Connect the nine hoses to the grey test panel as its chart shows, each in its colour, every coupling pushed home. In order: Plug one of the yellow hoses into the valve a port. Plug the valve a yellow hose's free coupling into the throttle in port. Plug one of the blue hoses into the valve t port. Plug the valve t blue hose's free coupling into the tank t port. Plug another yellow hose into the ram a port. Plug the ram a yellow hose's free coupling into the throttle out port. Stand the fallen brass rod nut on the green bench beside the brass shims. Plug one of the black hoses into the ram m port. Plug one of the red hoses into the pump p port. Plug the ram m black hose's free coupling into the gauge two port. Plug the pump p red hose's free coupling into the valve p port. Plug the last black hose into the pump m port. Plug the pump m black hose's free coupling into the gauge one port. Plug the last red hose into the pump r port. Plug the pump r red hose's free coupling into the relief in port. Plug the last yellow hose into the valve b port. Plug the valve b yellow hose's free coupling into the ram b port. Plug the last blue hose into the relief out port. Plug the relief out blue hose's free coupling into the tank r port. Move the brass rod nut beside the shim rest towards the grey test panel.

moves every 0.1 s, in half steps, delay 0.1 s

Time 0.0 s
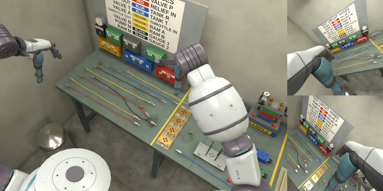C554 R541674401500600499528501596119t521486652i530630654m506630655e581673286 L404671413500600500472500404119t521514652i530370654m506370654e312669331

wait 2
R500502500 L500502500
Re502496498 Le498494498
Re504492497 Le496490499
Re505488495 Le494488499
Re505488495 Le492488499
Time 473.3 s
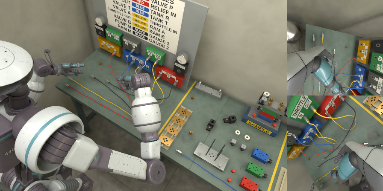C554 R471761468419535547547587517016t522533653i523583655m509554593e513772337 L405766499595519526528412462085t521513652i521371653m509445593e300802409

R534526470496496499500 L504500501512514512500t500487501i500509502
R548536458493494497500 L504500501517520518500t500489500i500510501
R553542451493492497500 L505502503519524519500t500489500i500510500
R555542449493492497500 L505500505522526521500t500489500i500510499
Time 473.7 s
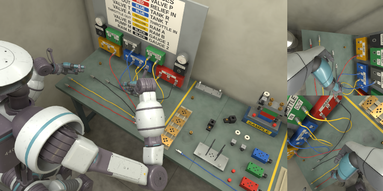C554 R479767461418538543548586515016t522533653i523583655m509554593e514770329 L406766499595527517532420450063t521498653i522383655m509445593e295799414

R546536456493494497500 L507500503522524521500t500491498i500510500
R535526468496496499500 L507500503522524521500t501490491i500510497e462468553
R521518482 L507502503522524521500t502489483i500510491
R509508492498498498500 L505500503522524521500t502491483i501510486
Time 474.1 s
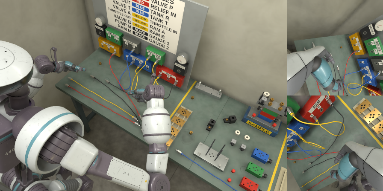C554 R488774452417540538548586514016t522533653i523583655m509554593e516766319 L407767499591541505533434432042t522483648i522397653m509445593e287793425

L507498503522526521500t502494489i503509484
L507498503522526521500t501493495i503509489
L507500503519522519500i502509495
L506500501517520518500t499497499i500503499
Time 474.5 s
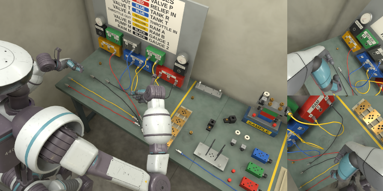C554 R488775452417541537549586514016t522533653i523583655m509554593e517765318 L408768499584555497528451417025t525473633i525410635m509445593e281786436

L506500501514516514500t499496500i500504500
L504500501509510509500t500501501i501504500
L502500500505506505500t501496498i502510497m500500497
Lt500499500i500501500m499500500
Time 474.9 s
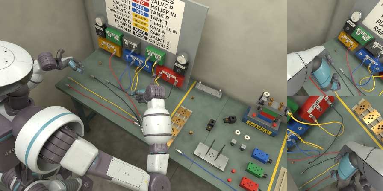C554 R488775452417541537549586514016t522533653i523583655m509554593e517765318 L409768499578563494524462411020t524471633i526416635m509445593e279782443

L500500500t500499500i499500500m500500501
Lt500493499i500504499m500500499
Lt500500501i500499501m500500501
Lt500499500e505508491
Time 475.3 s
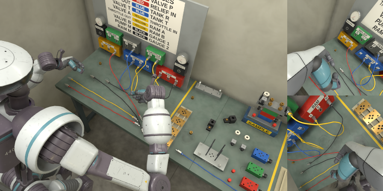C554 R488775452417541537549586514016t522533653i523583655m509554593e517765318 L409768499577563493523462410012t524466632i526421634m509445592e279781443

Lt500502501e524528474
Le540544461
Le548548458
L500500500502500500500e552546457
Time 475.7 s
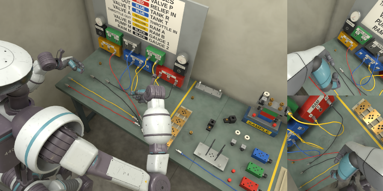C554 R488775452417541537549586514016t522533653i523583655m509554593e516765318 L409768499578563493523462411015t524467633i526417635m508446593e284786439

Le554542457
Le558540458
Le560536460
Le562534460
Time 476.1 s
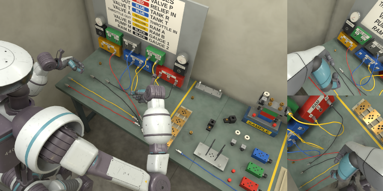C554 R488775452417541537549586514016t522533653i523583655m509554593e517765318 L409768499578563493523462410016t524467633i526417635m508446593e295795430

Le565530461
Le565528461
Le567524463
Le559520466
